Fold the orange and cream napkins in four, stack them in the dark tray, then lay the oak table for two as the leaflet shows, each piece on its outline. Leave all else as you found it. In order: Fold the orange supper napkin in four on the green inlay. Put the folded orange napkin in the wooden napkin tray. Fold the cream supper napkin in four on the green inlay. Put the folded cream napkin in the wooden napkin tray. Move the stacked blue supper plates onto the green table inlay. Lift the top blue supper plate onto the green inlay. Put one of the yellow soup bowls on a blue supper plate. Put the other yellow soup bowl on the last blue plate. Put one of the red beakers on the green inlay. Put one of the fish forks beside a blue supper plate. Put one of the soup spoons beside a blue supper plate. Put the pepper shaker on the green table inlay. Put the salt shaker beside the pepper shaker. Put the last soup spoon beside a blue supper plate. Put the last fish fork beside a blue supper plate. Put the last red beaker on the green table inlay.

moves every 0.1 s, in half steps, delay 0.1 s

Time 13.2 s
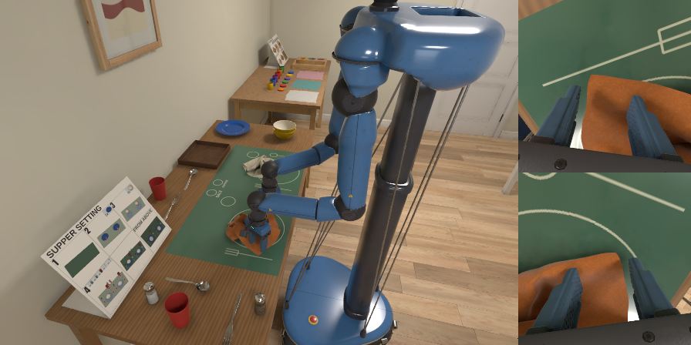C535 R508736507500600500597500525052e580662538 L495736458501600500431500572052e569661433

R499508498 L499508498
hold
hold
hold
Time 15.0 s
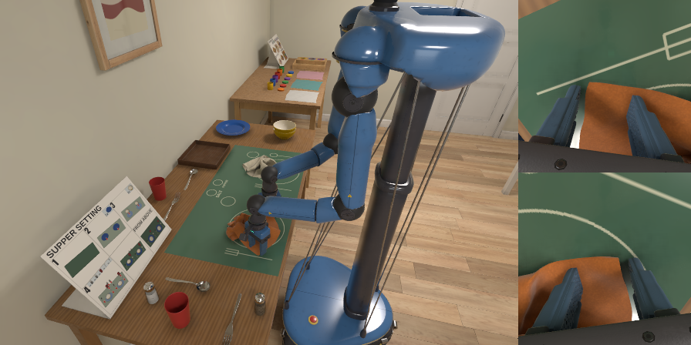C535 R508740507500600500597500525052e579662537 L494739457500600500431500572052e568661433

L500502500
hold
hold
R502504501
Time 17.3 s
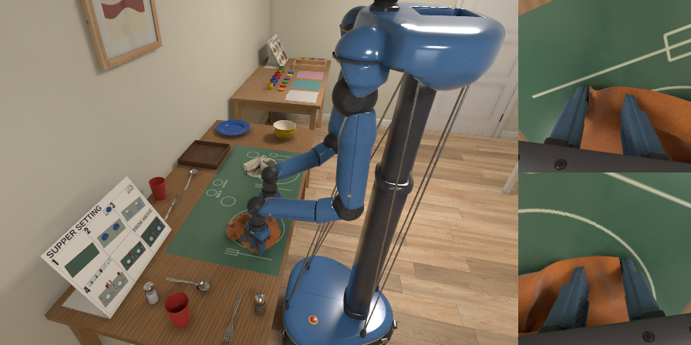C535 R508740507499600500597501525037e580662537 L494741458500600500431500572037e568661433

hold
hold
L500504500499500498492
R502506501 L502506499
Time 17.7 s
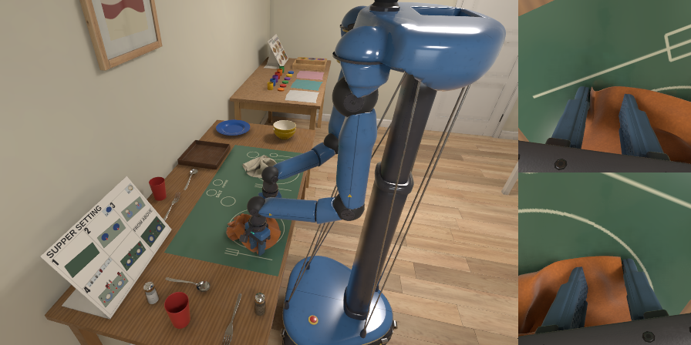C535 R508740507499600500597501525040e580662537 L494741458500600500431499572034e568661433

R502506501499500498491
hold
R502506501499500496503
R502508501499500496496 L501504498499500498495
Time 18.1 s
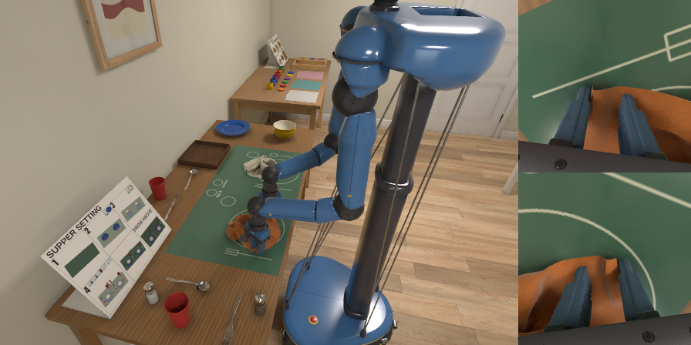C535 R508740507499600500597501525032e580662537 L494741458500600501431499572033e568661433

hold
R502506501 L502506499
hold
hold
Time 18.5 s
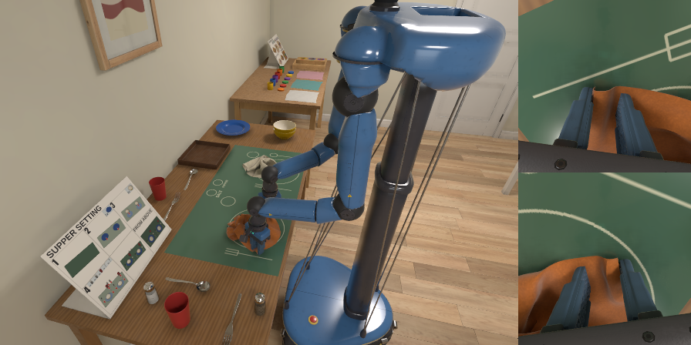C535 R508740507499600499597501525035e579662537 L494741458500600501431499572028e568661433

R502508501502500499492
L502504499
R504506501
R502506501499500496494 L502506499499500498493
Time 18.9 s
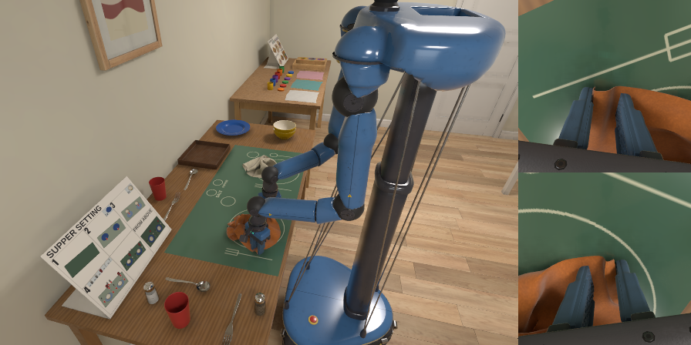C535 R508740507499600500597501525027e580662537 L494741458500600500431499572028e568661433

hold
R504508501 L502504499
L502504499499500498504
hold
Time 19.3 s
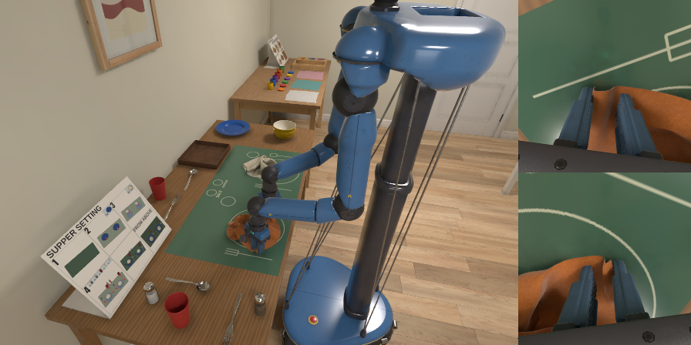C535 R508740507499600500597501525021e579662537 L494741458500600500431500572027e568661433

R502506501
R504506501501500498494 L501506498500500500495
hold
L500504500499500498494
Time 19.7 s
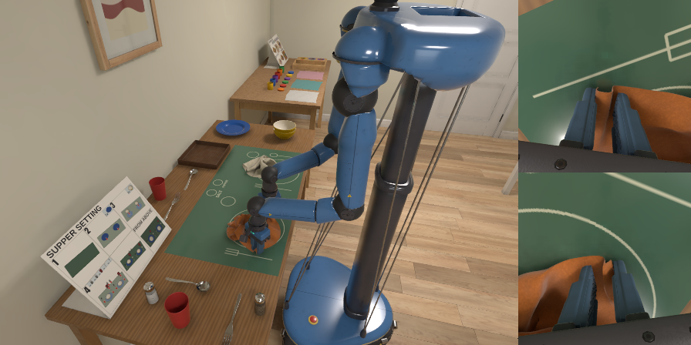C535 R508740507499600500597501525021e579662537 L494741457500600501431499572022e568661433

R502508501499500498500
hold
L502506499
R505506503499500498494 L502506499500500500494
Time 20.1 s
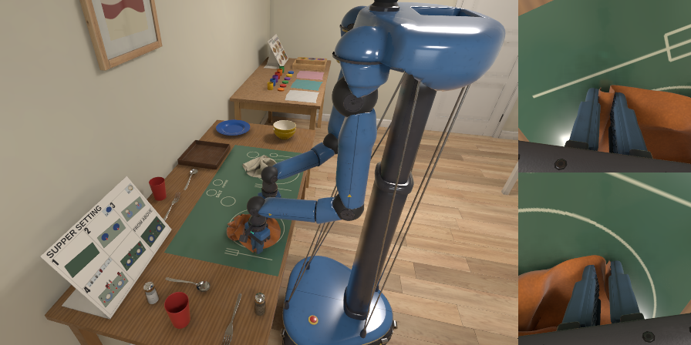C535 R508740507499600500597501525015e579662537 L494741458500600500431500572016e567661433

hold
R502506501501500498497 L501504498499500498494
R502508501 L501506498499500498494
L502506499499500498495
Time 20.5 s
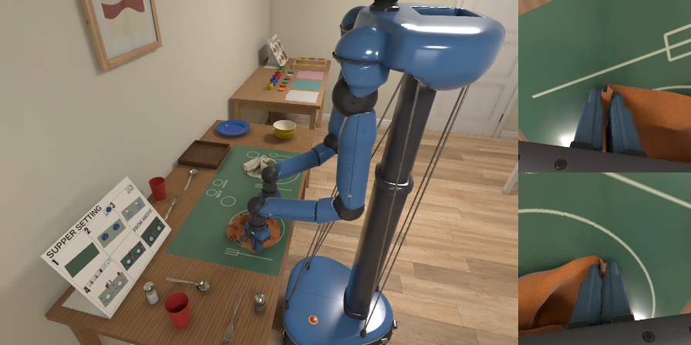C535 R508740507500600500597500525005e579662537 L494741458500600501431499572011e568661433

R502506501 L502506499498500499495
L502504499499500498495
L502506499
hold
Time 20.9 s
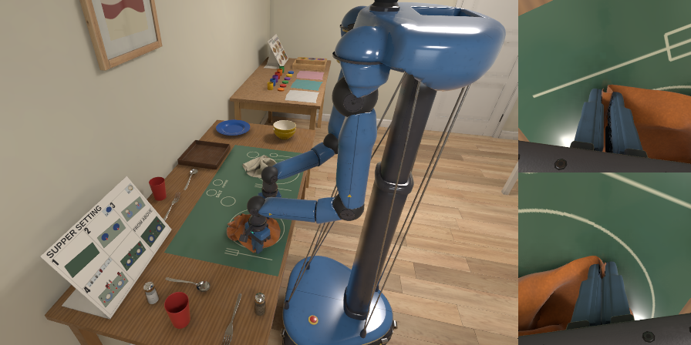C535 R508740507500600500597500525005e579662537 L494741458500600500431500572010e568661433

hold
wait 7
L501504498
hold
L500506500
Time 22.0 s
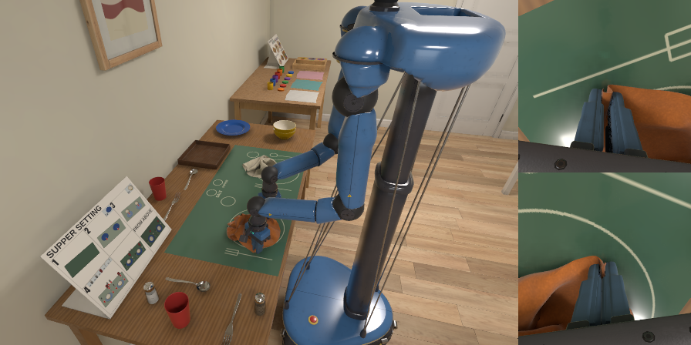C535 R508740507500600500597500525005e579662537 L494741457500600500431500572010e568661433

hold
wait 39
R501500502500502500500 L500496500500498500500
R499490504500504500500 L498486501500494500500
R496472509499508498495 L494470502500490500500
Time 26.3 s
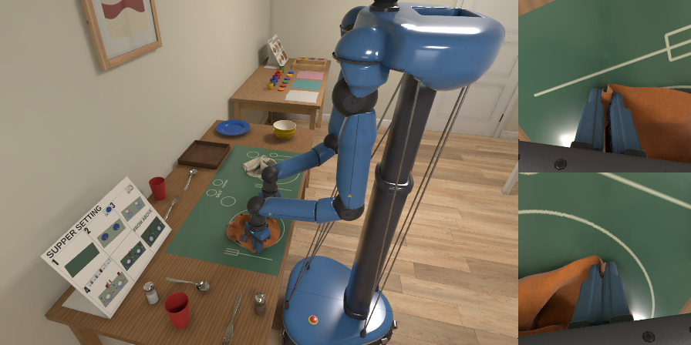C535 R508740507499600500597500524004e579662537 L494740458500600500430500571010e568662433

R495456512499512498500 L493458504500488500500
R493450512500514500500 L493450506498486501500
R493448512500514500500 L491448505498484501500
R493448512500514500500 L491448505499484498500
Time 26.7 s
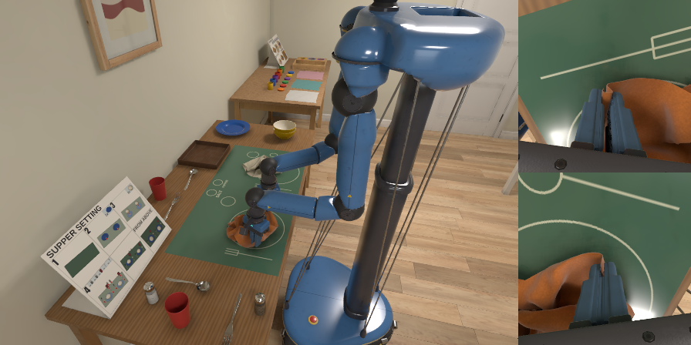C535 R506730510500600500599500515002e581662538 L493730458499600500423500564010e568661433

R491448513500514500500 L489448505499484498500
R491450513499514498500 L489448505500484500500
R491450513500514500500 L490448507500486500500
R491448513501514504500 L490448507503488503500
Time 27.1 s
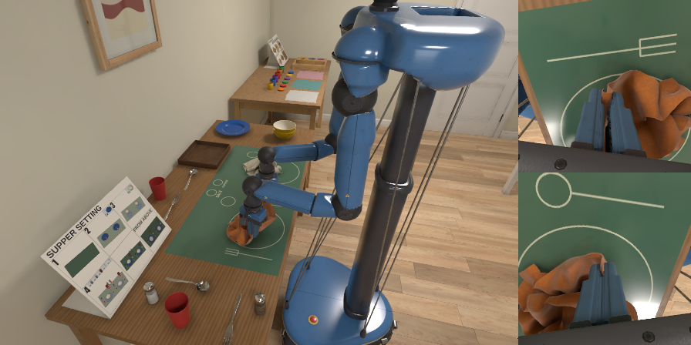C535 R505718513500600499600500504002e581662538 L490718460500600500416500554010e566662433

R491448513502512508500 L490448507504488507500
R489448511503508512500 L490448507505490511500
R487448512502508514500 L488448508506494513500
R487448514502508514500 L486448508506494513500
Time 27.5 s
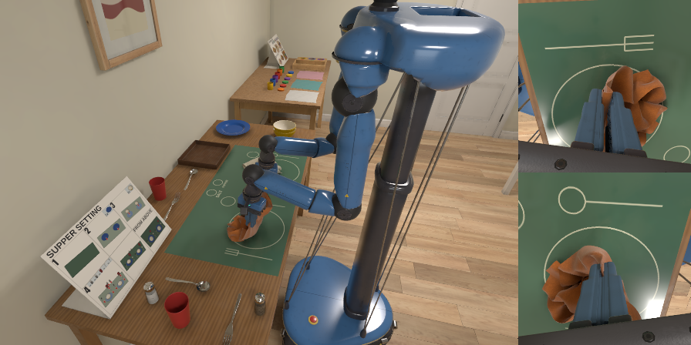C535 R502707515493600501600507496002e581662539 L488706461493600503412493547010e566662434

R487448514502508514500 L486448508506492515500
R487448514502508516500 L486448508506492515500
R487448514502506516500 L486448510506494513500
R487448514502506514500 L486446510506494513500
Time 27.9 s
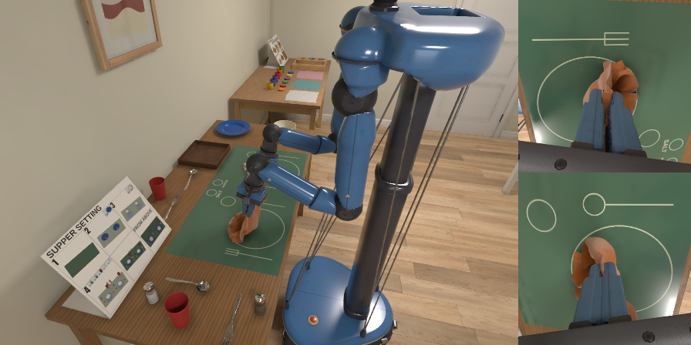C535 R500696518483598502598517491002e583662539 L485696463483598506411482542010e567662433

R487448514502508514500 L484446509506492515500
R487446514504508515500 L484448509506492515500
R487446512504508515500 L486448510506492513500
R487448512502508514500 L486446510506492513500
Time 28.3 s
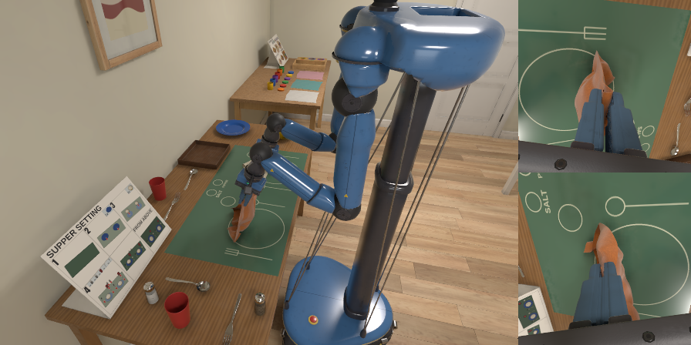C535 R496683522470595506594530486002e583662539 L481682465471595510411470535010e565662433

R485448514502506514500 L486446508506494513500
R486446516502508516500 L484446511506494515500
R487446514502508516500 L484448511506492515500
R487448514502506514500 L486450510506492513500
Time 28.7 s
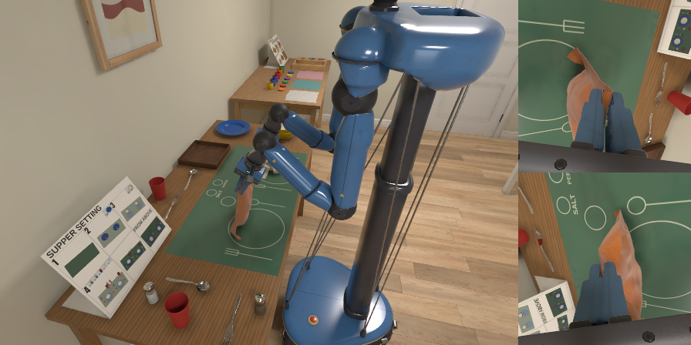C535 R494672524461592509590540481002e581662539 L478672467462592512413460529010e562662435

R489452511502506514500 L488452510503494512500
R490464509503506510500 L491464507503496510500
R493478506502504506500 L493478504504498505500
R497490503 L496490501503498503500
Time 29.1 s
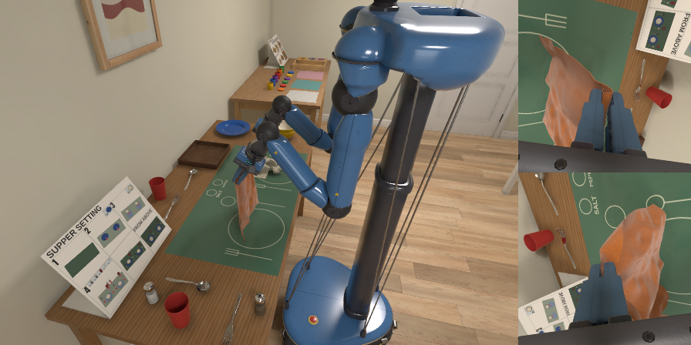C535 R491662527453587512585548478002e578662538 L476662469453587512416452524010e559662436

hold
L500500500
R502500499
hold
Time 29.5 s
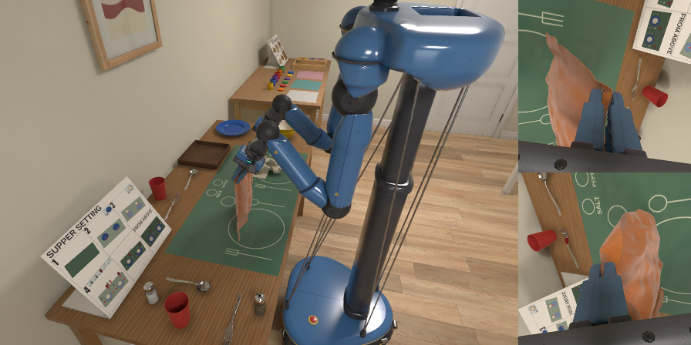C535 R491661527452587513584549477002e577662537 L475660469452587513416450522010e558662436

hold
hold
hold
hold
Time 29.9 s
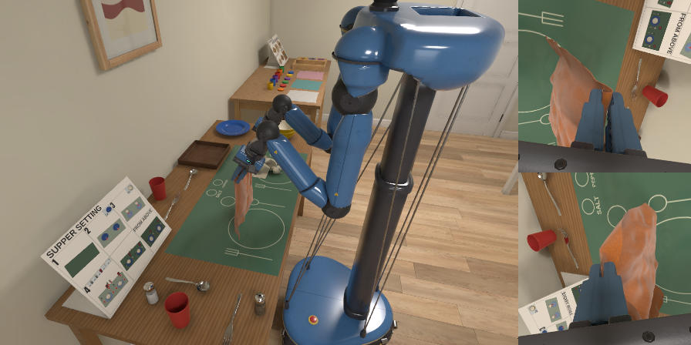C535 R491661527452587513584549477002e577662537 L475661469452587513416450522010e558662436

hold
hold
hold
hold
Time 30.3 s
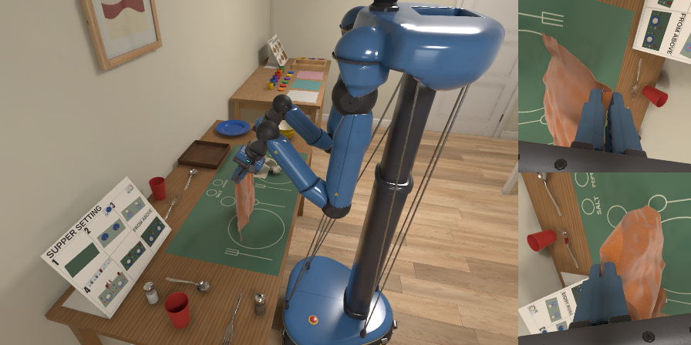C535 R491661527452587513584549477002e577662537 L475661469452587513416450522010e558662436

hold
hold
hold
hold
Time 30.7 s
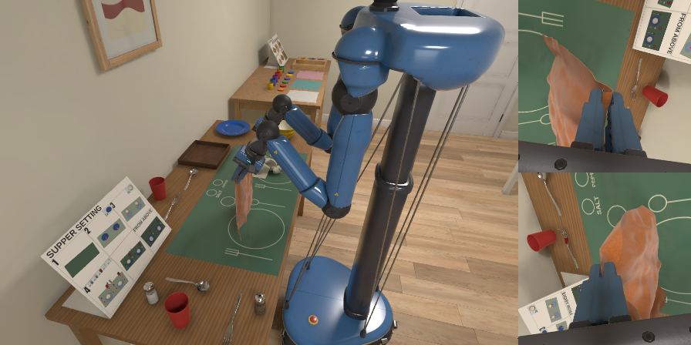C535 R491661527452587513584549477002e577662537 L475661469452587513416450522010e558662436

hold
hold
hold
hold
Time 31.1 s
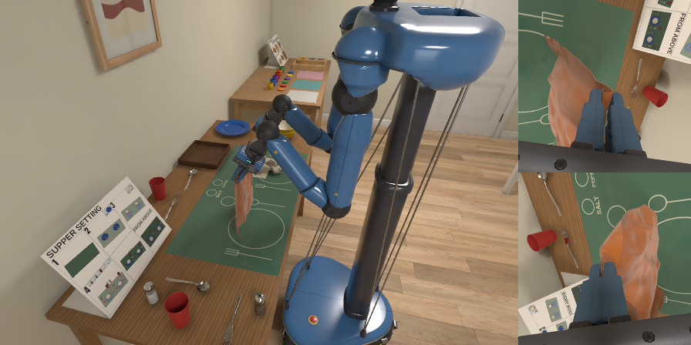C535 R491661527452587513584549477002e577662537 L475661469452587513416450522010e558662436

hold
hold
hold
hold
